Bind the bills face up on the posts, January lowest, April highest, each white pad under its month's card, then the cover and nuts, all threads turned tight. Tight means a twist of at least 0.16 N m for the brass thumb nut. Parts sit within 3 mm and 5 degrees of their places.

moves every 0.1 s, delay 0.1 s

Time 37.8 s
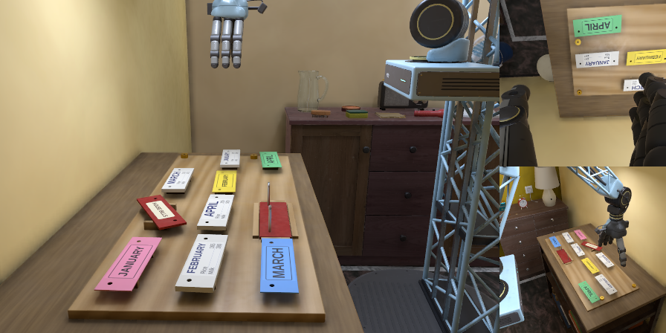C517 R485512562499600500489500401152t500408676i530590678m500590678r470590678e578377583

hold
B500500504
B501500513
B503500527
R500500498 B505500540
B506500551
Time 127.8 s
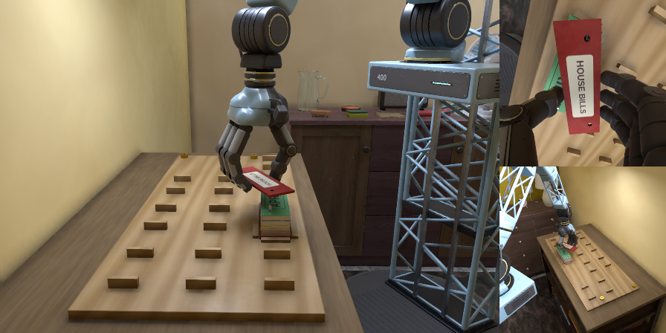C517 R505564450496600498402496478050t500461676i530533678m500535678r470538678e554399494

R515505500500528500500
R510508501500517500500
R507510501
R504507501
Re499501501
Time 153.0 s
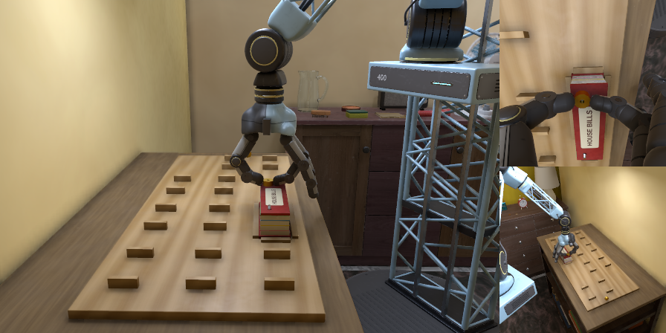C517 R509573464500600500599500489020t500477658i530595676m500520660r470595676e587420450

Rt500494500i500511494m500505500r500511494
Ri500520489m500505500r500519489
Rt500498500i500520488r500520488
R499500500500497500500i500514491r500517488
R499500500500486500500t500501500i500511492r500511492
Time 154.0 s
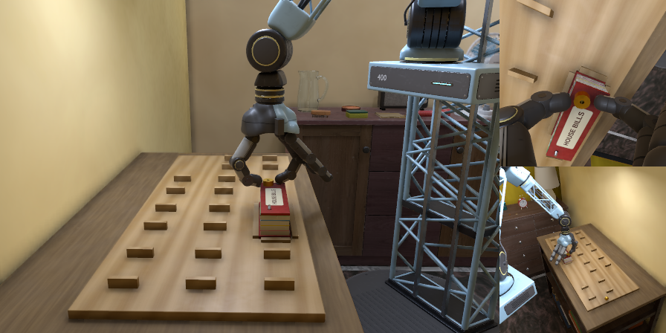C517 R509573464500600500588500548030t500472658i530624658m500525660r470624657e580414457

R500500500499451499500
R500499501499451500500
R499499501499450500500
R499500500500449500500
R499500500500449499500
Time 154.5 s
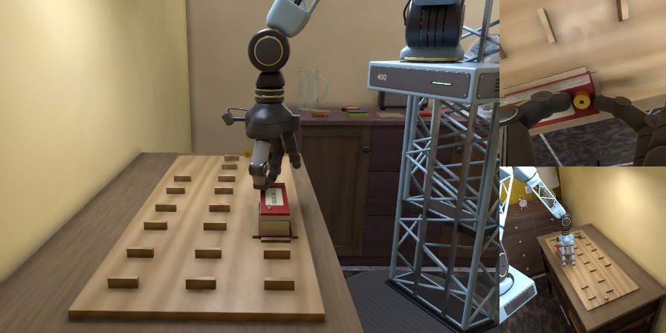C517 R509573464500600500516500599030t500472658i530624658m500525660r470624657e571407468

R500500500500449499500
R500500500499449500500r500500499
R500500500499449499500
R499499500500449499500r500502498
R499499500500449500500
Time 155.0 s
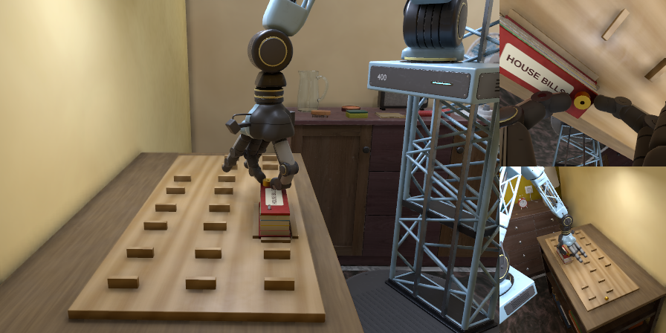C517 R509573464500600500429500571030t500472658i530624658m500525660r470621661e562403480

R501500500499449500500
R501500500499449499500
R500500500500449499500
R499500499500449500500
R500500500500449500500
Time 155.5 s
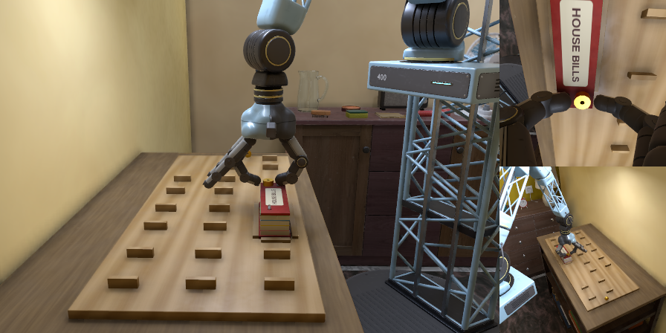C517 R509573464500600500401500484030t500472658i530624658m500525660r470623658e554402490

R500500501500449499500
R501500500500454499500
R500500499499463499500
R500500500499478500500
R500500501500491500500
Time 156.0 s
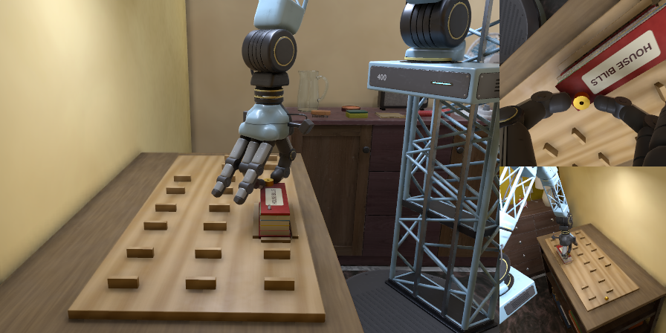C517 R509573463500600500443500418030t500472658i530624658m500525660r470623658e548402499

hold
hold
R499500501t500501500m500499500r500501498
R499499501500500500500t500504500m500496500
R499499501500499500500t500505500m500495500
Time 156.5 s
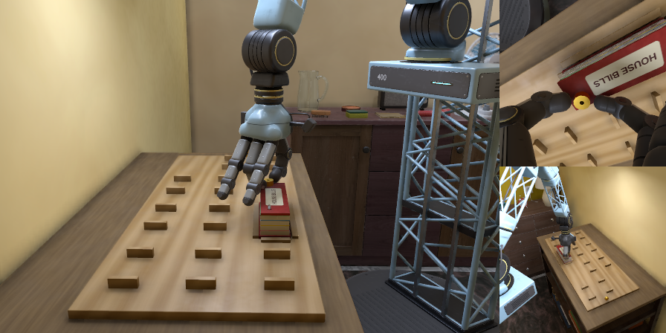C517 R508573464500600500446500416029t500473658i530624658m500525660r470622660e548402499

R500500500m500495500
R500500500500499500500t500503500m500495500
R500500500500501500500t500499499m500499499
R500500500500512500500t500502498i500498502m500495497r500503497
R500500500500525500500t500505497i500494505m500490495r500499501
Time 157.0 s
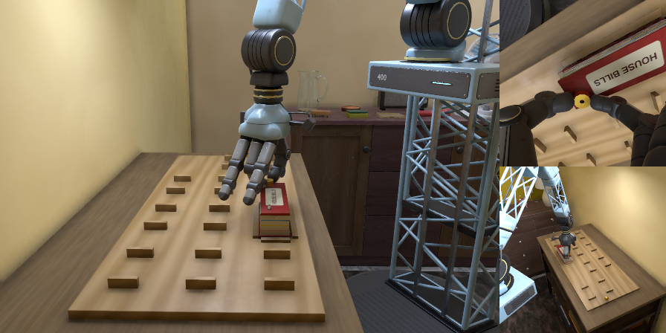C517 R508573464500600500445500416021t500476658i530624658m500520660r470619662e548402498

R500500500500538500500t500507496i500491508m500488494r500496504
R500499500500547500500t500508497i500492507m500488495r500494504
R500499501500552501500t500508497i500492506r500494505e518501477
R500499500500552501500t500508497i500493505r500492505
R500499500501552501500t500508497i500495503m500488495r500492505
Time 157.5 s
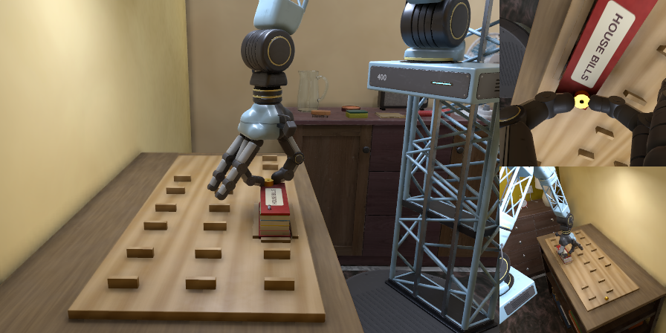C517 R508573464500600500402500479016t500478657i530611668m500518659r470611668e555402489

R500500501501552500500m500489495r500493504
R500500501500551500500t500507497r500493504
R500500501500551501500t500506498i500504497m500491496r500494503
R500500501501551501500i500505497m500492496r500495502
R500500500501552500500t500505498r500496502
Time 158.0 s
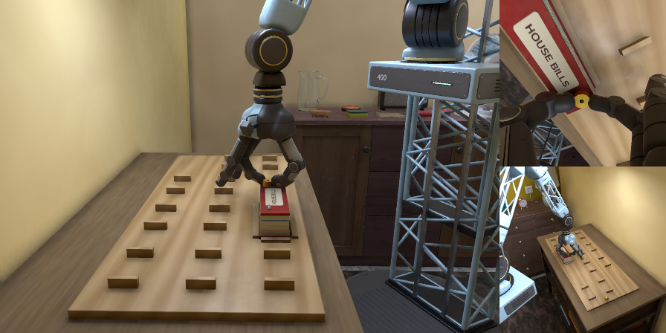C517 R509573464500600500426500567016t500477658i530602674m500517660r470600674e564404478

R500500500500552500500m500493497r500496502
R500500500500551501500r500496502
R501500500501551501500r500497501
R500500500501552501500t500504498
R500500500500551500500
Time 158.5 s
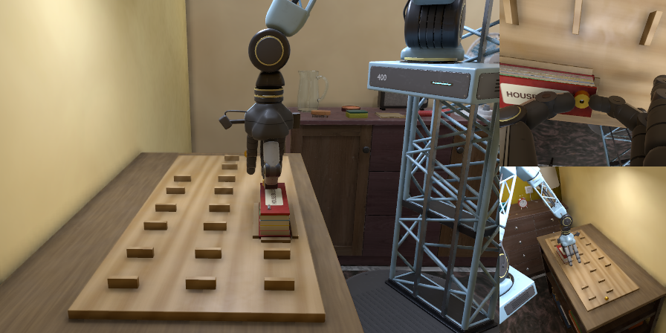C517 R509573464500600500512500599017t500478658i530608671m500518660r470594677e573408466

R500500500500549500500m500493496
R499500500501549500500m500494497
R500500500501549500500
R500500500500548501500
R500500500500548501500m500493496
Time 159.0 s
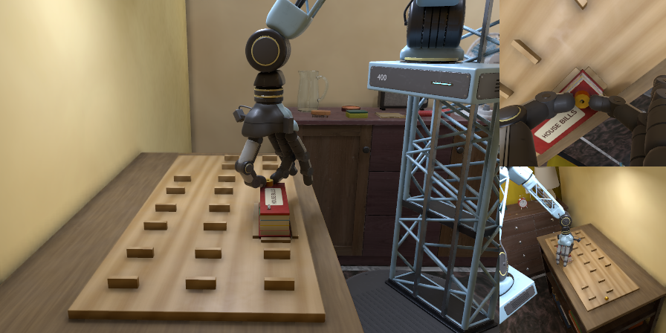C517 R509573464500600500586500551017t500477658i530608671m500518660r470594676e582415456

R500499500500543500500t500502499m500497498e516515482
R500500500500536500500t500499500m500500501
R500499500500525500500m500501500
R500499500500512500500t500499500
Rt500499500
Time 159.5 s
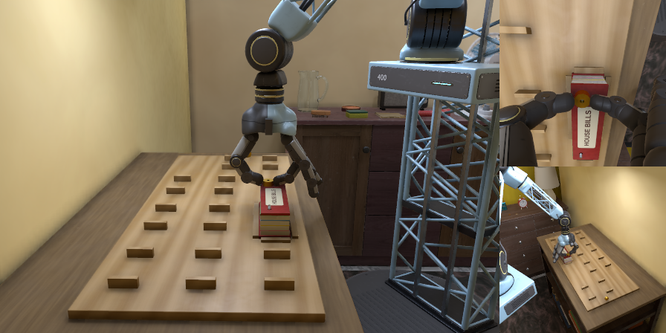C517 R509573464500600500599500490020t500476658i530608671m500520661r470594676e587420450

Rt500498500m500501499
Rt500495500i500502499m500506499r500504498
Ri500508494r500516492
Rt500498500i500507495r500517491
Ri500512490r500516490
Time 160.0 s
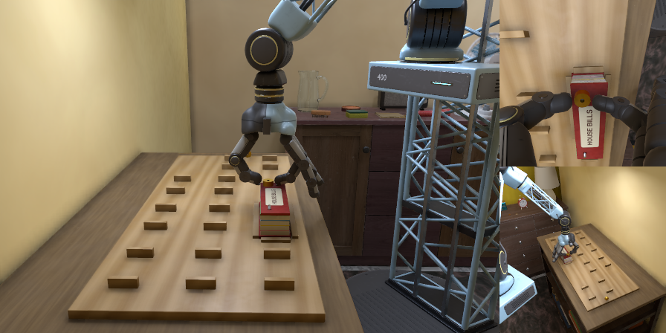C517 R509573463500600500599500490029t500472658i530610669m500525660r470604672e587420450

R500500500500492500500r500514490
R500500501500480500500i500507495r500512490
R500500501500468500500i500505496r500508493
R500500501500459500500i500505496r500504497
R500500500500454500500i500506494r500503497
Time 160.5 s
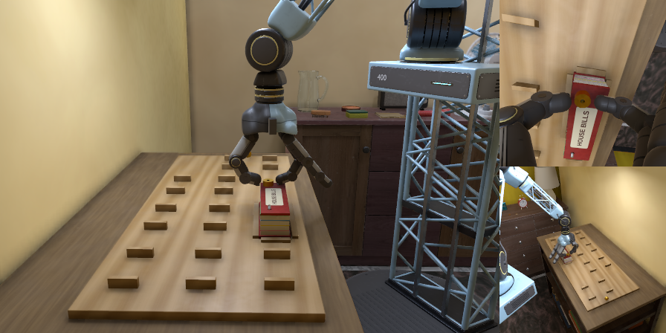C517 R509573464500600500597500523030t500472657i530619662m500526660r470620661e583416454

R500500501500451499500r500504496
R499499501500451499500i500504497
R499499501500451500500i500503497
R500499500500451500500i500504496e485489519
R500500500500450500500i500502498
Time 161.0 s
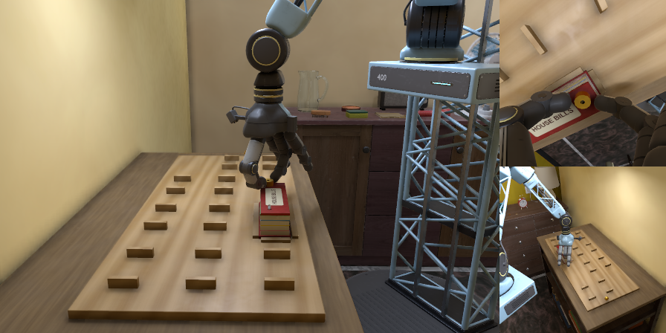C517 R509573464500600500543500590030t500472658i530623658m500526660r470624657e575409464

R499500500499449499500
R500500501499449499500
R500499501500449499500
R500500500500448500500
R500500500499448500500
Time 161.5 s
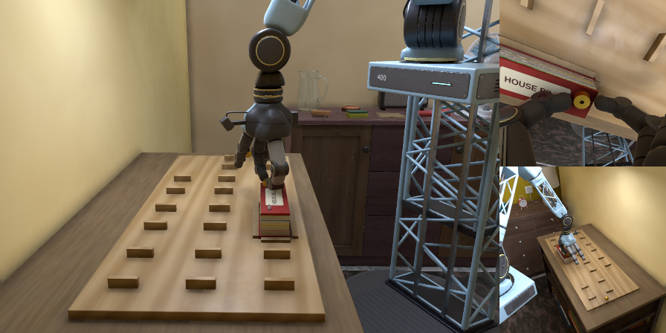C517 R509573464500600501452499588030t500472658i530625657m500526660r470624657e565404476

R499500501499449499500
R500499500500449499500
R500500499500449500500
R500500500500449500500
R500500501500449499500
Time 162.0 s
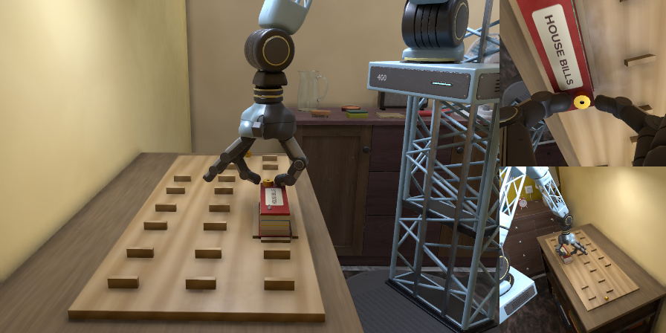C517 R509573464499600500401499512030t500472658i530625657m500526660r470625657e557402486

R500500500499449499500
R500500499499449499500
R500500500500452499500t500502500m500498500
R500500500500459500500t500505500m500495500
R500500500500470500500
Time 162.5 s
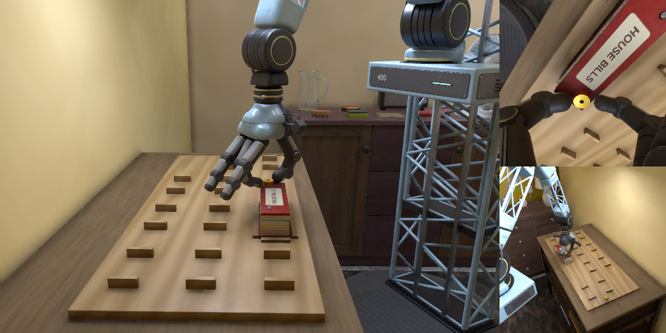C517 R508573464500600500430500429028t500473657i530625657m500525660r470625657e549401496

R500499501500484499500m500495500
R500500500500494499500t500498500m500499500
Rt500500499i500498502m500497499r500499502
R500500500500504500500t500503497i500493506m500493496r500494505
R500500501500515500500t500507497i500493506m500488494r500493506
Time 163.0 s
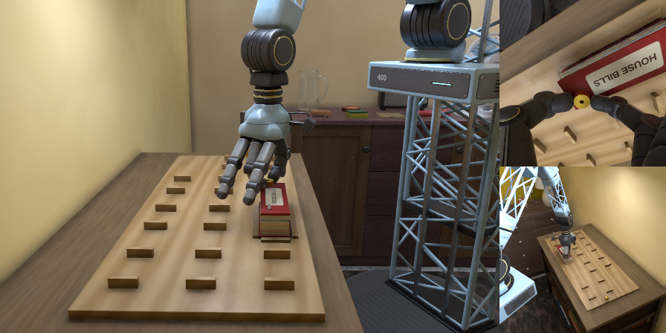C517 R508573464500600500447500415021t500476657i530624658m500520659r470625657e548402498

R500500500500528501500i500492506m500490495r500490508
R500499501500541501500t500508497i500492506m500489495r500494505
R500499501500549500500i500492506r500496503
R500500500500551500500i500492505m500488495r500498501
R500500500500551501500i500492505r500498501
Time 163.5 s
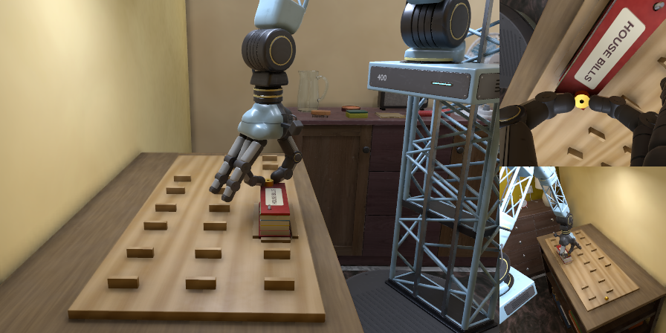C517 R508573464501600500406501465017t500478657i530611667m500518659r470610669e554402491

R500500500500552501500i500492505r500498501
R500500500500552500500i500492505r500495503e519504476
R500500500501551500500t500507497i500492504r500495503
R500500500501551501500
R500500500501551501500m500489495r500496502
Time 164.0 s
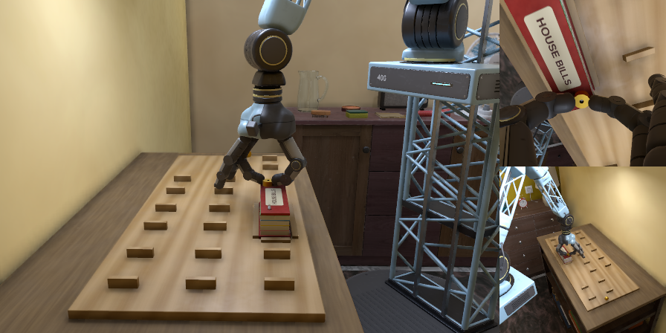C517 R509573464500600500417500556016t500478657i530599675m500518659r470604672e563404479

R500500501501552501500i500497501
R500500500501552500500m500490495r500497501
R501500500500551500500t500506498r500497501
R500501500500551501500r500496502
R500500500501551501500r500496502
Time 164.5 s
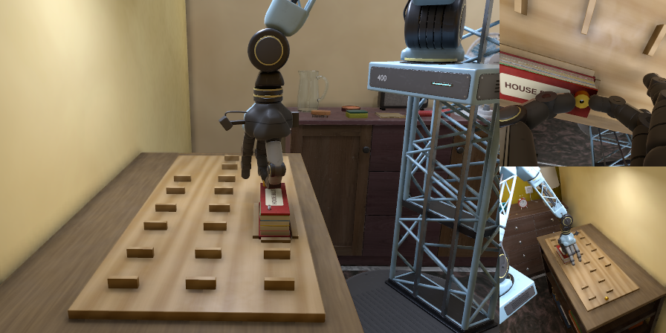C517 R509573464500600500497501600016t500478657i530595676m500518659r470599674e572408467

R500500500501550500500m500491496r500496502
R500501500500549500500
R500500500500548501500t500505498
R500500499501548501500m500491496
R500501499501547500500
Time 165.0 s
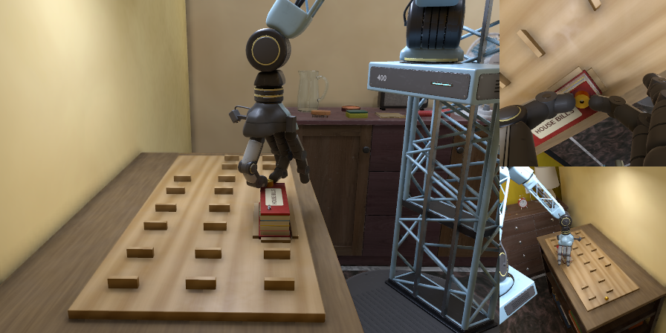C517 R509573464500600500577500564017t500478657i530595676m500518660r470595676e581414457

R500501500500547500500t500504498m500492496
R499500500500542500500t500502499m500496498
R499500499500535500500t500499500m500499500
R499501499500523500500m500501500
R500501500500510500500t500499500
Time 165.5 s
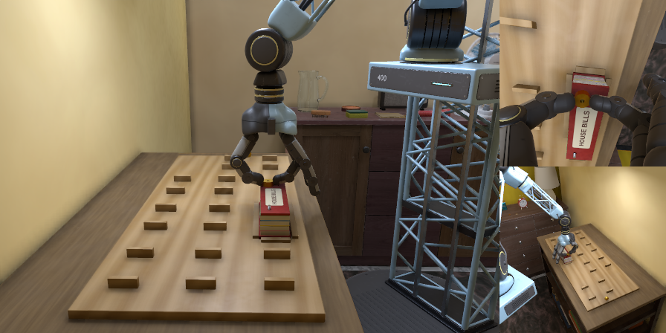C517 R509573463500600500600500494019t500477657i530595676m500520660r470595676e587420450

Rt500499500
R500500500500500500500t500497500m500501500
Rt500494501i500505497m500506500r500505497
Ri500516491m500506500r500517491
Rt500498501i500517490r500520488
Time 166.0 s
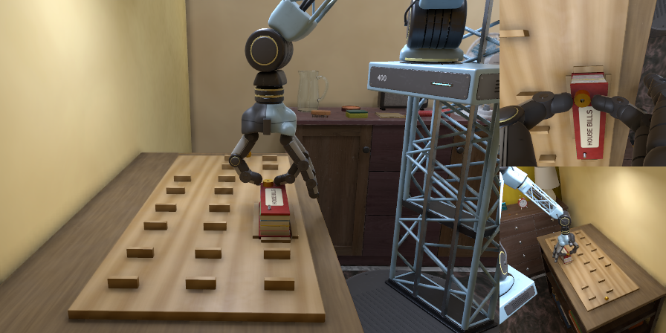C517 R509573463500600500599500490029t500473658i530601673m500525660r470602673e587420450

Ri500520487m500501500r500519487
R500500501500491500500i500515490
R500500501500478500500i500511492r500509493e495495504
R500500501500466500500r500505495
R500500500500458500500r500503497
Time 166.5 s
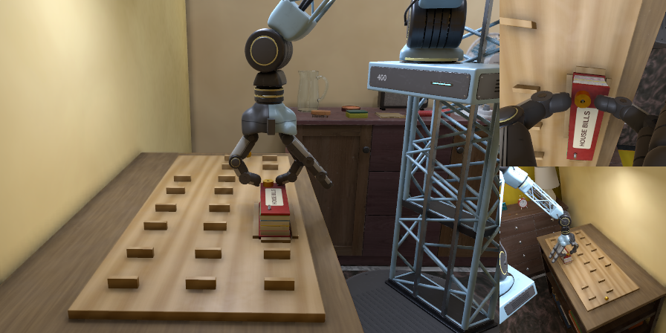C517 R509573463500600500598500518030t500472658i530623659m500526660r470623659e585418452

R500500500500454500500i500502498r500502498
R500499500500452499500
R500499500500451499500
R499500500500450500500i500503497
R500500501500450500500
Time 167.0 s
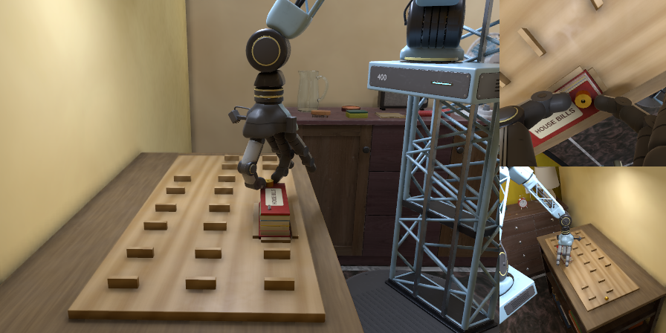C517 R509573463500600500549500587030t500472658i530623659m500526660r470625657e576411461

R500500501500450500500
R500499500500451499500t500502500i500502498m500498500
R500499500500457499500t500505500m500495500
R500500500499466499500m500495500
R500500501499480500500t500504500i500503497m500495500
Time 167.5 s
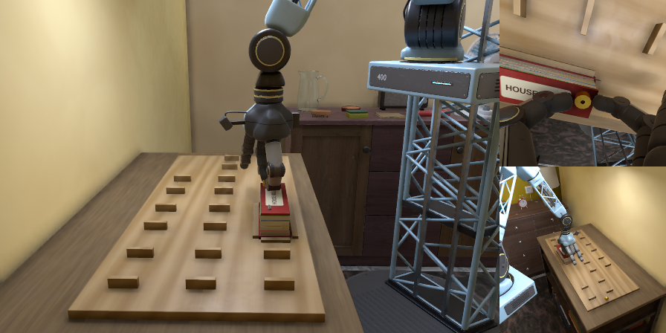C517 R509573463500600500470500595023t500476658i530621660m500522660r470625657e568406471

Rt500503500m500496500
R501500500500499500500t500499500
R500500500500502500500t500501498i500503498m500496498r500498502
R500500500500513500500t500504497i500499501m500491495r500493506
R501500500500526500500t500507496i500494505m500487493r500493506e511507486
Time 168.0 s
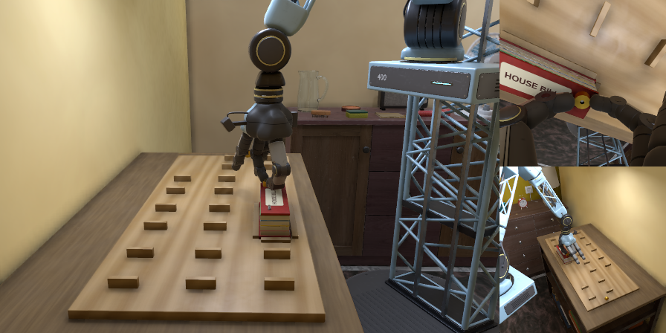C517 R508573464500600500470500595017t500477658i530622660m500518659r470622659e568406472

R501500499500539500500i500492506m500489494r500492506
R500500499500547500500t500508497i500491507m500488495r500492506
R500499500500551500500i500493505r500492506
R500500500501551500500t500507497i500492505m500489496r500492505
R500500500501550501500t500506497m500491496r500492505
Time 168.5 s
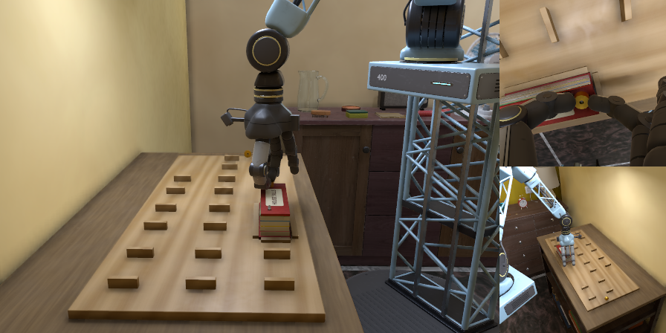C517 R509573464500600500550500587015t500478657i530609669m500517660r470610668e577411461

R500500499501549501500t500505498i500494503m500492497r500492505
R500500499500548500500t500503498i500494504m500494497r500492505
R500500499500547500500t500503499i500493504r500493504
R500500500500545500500t500502499i500497501m500497498r500498501
R500500500501539500500t500501500i500502498m500499500r500503498e515515483
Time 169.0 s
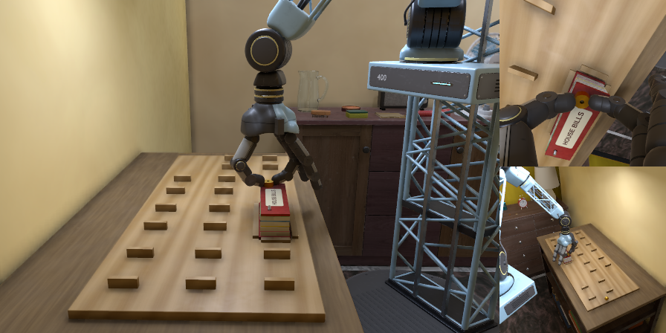C517 R509573463500600500599500517016t500478658i530600675m500518660r470599675e585418452

R499500499501529500500t500499500i500505497m500499500r500505497
R500501499500516501500m500500499
R500500500t500499500m500500499
R500500500500500500500t500498500m500501500
R500500500t500495500m500504500
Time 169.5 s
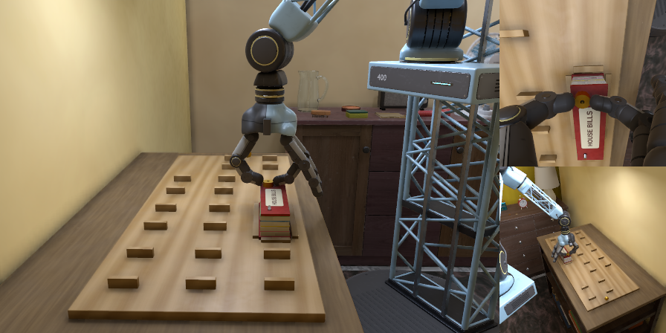C517 R509573463500600500599500489019t500477658i530604672m500520660r470604672e588421449

Rt500494500i500509494m500507500r500509494
Rt500496500i500515490r500515490
Rt500499500i500515489m500503500r500515490
Ri500511492r500511492
R500500500500490500500i500506495r500506495
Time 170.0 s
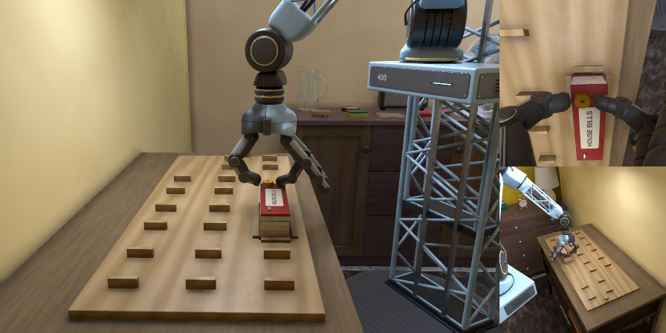C517 R509573463500600500599500490030t500472658i530620661m500526660r470621660e588421449

R500500500500476500500i500504497r500503497
R500500501500464500500i500502498r500502498
R499500501500457500500r500503497
R500500500500454499500e486488515
R500499500500452499500r500504496
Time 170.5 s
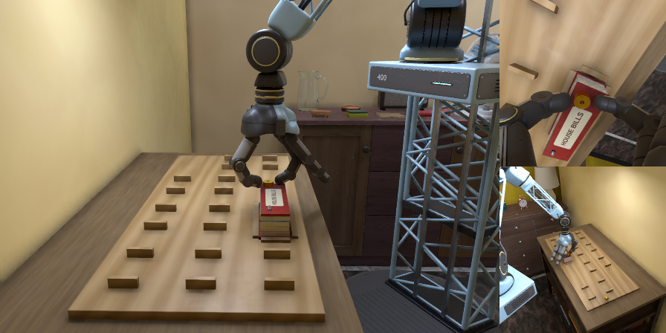C517 R509574463500600500586500551030t500472658i530624657m500526660r470622660e582415455

R500500500500452500500
R500499500499452500500
R500500501499451499500r500505496
R499499501500450499500
R499500500500449500500r500503498
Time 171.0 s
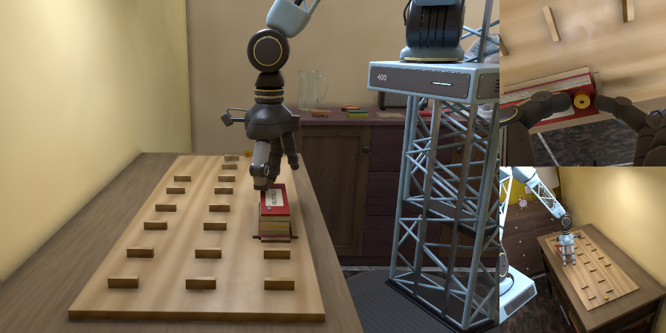C517 R509573463500600500513500599030t500472658i530624657m500526660r470625657e573409466

R500500499500448500500
R500500500500447499500
R499499500500447499500
R500500500499447499500e483493521
R500500500499447499500
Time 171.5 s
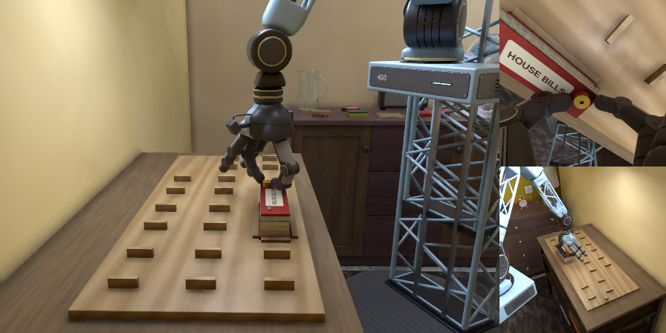C517 R508573463500600500425500567030t500472658i530624657m500526660r470624658e564404477

R500499500499447499500
R500499500500446500500
R500500501500446500500
R500500500500447499500
R500500500499449499500
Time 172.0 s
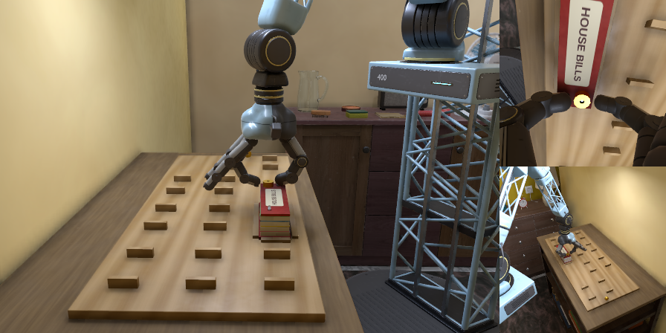C517 R508573463500600501403500474030t500472658i530624657m500526660r470624658e556402488

R500500500499456499500
R500500500500465500500
R500499500500480500500
R500499500
hold
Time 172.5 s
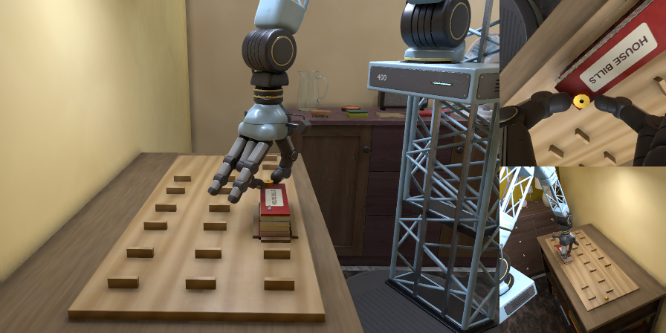C517 R508573463500600500429500429030t500472658i530624657m500526660r470624658e551401494

hold
R500501500
R500502501500500500500t500502500m500498500
Rt500505500m500495500
Rm500495500
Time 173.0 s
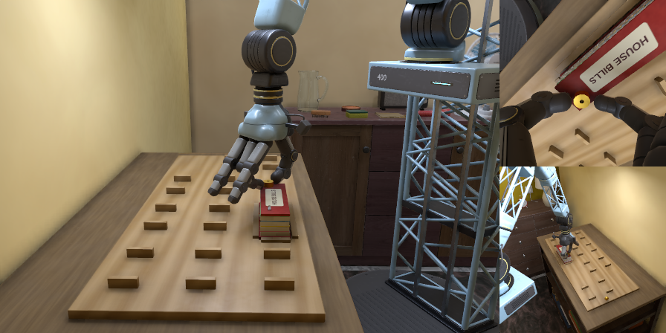C517 R508574463500600500429500429026t500474658i530624657m500524660r470624658e551402494

Rm500495500
Rt500503500m500495500
Rt500498500m500495500
Rt500499500m500499500
Rt500506497i500497503m500490495r500499501
Rt500513493i500493506m500480488r500495504
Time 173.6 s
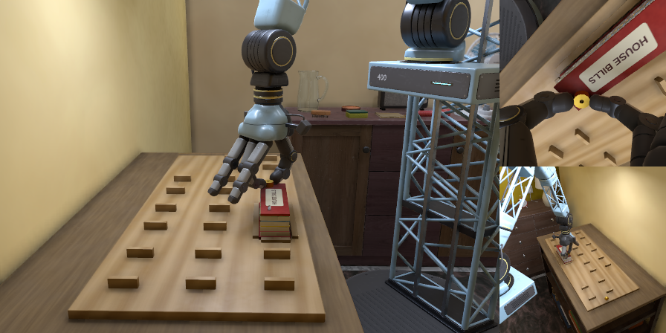C517 R508574463500600500429500430018t500476658i530624657m500518660r470624658e551402494

Rt500518490i500493506m500473482r500492507
R500499500500502500500t500516491i500492506m500475483r500492506
R500499501500513500500t500518491i500492506m500473483r500492506
R500499501500527500500i500492506r500492506
R500499500500541500500t500517491i500492505m500472482r500492505
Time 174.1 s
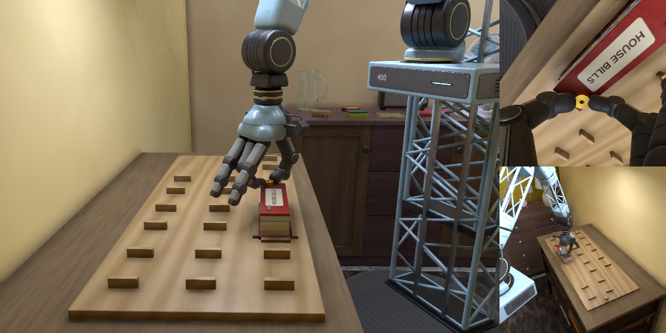C517 R508574463500600500417500444015t500479657i530612667m500517660r470612667e552402492

R499500500500550500500i500492505r500493504
R499500500501554500500i500492505
R500500500501555501500i500492504r500494503
R500500500501555501500r500493504
R500500500500555501500
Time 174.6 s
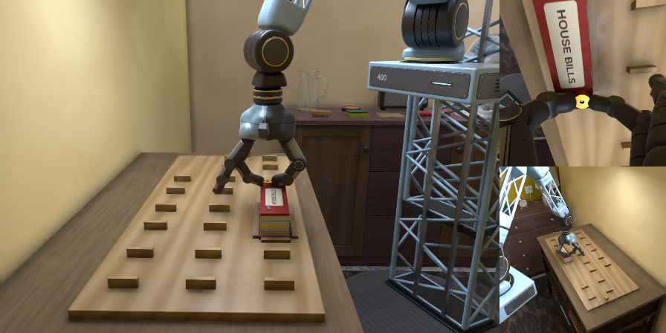C517 R508574463500600500407500537014t500479657i530599674m500517660r470601673e560403481

R500500501500555500500i500495502r500495502
R500500501500553500500
R500500500501546500500
R500500500501537501500r500498501
R500500500501528501500
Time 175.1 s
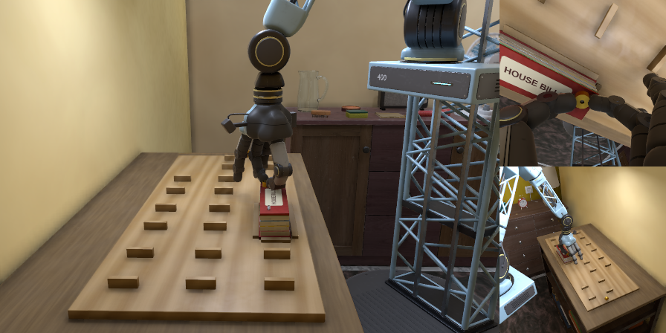C517 R509574463500600500469500595014t500479657i530595676m500517660r470596676e569406471

R500500500500521500500
R500500500500511500500
hold
R500500500500500500500
hold
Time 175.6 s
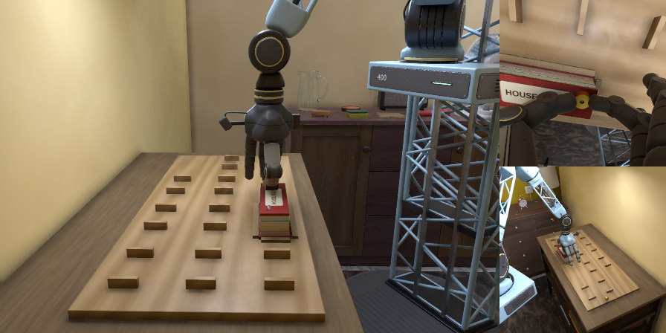C517 R509574463500600500488500599014t500479657i530595676m500517660r470595676e571407468

R500500500500502500500
R500500500500512500500
R500500500500525500500
R499500500500538500500
R499500500500545500500
